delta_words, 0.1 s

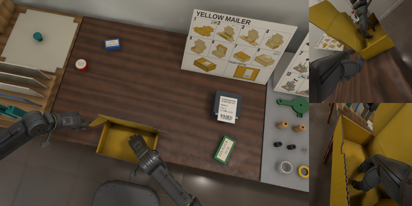R -85 1036 99, 0 100 0, -59 0 81, 32, tips 14 18 104, 18 61 104, 4 65 104, -10 67 102, -23 68 92. L -322 948 188, -3 99 16, -99 0 -17, 0, tips 36 -67 75, 19 -119 83, 4 -30 61, -8 -28 55, -17 -28 52. Base. Camera 1830, 0 96 29, 100 0 0

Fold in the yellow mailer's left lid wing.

R right 2 down 11 near 1 tipaway 0 open 8t499496501i500504501m500501500r500500500l500500500 L right 31 up 9 near 15 ccw 3t500500500i511496494m500500500r500500501l501499500 B500500500
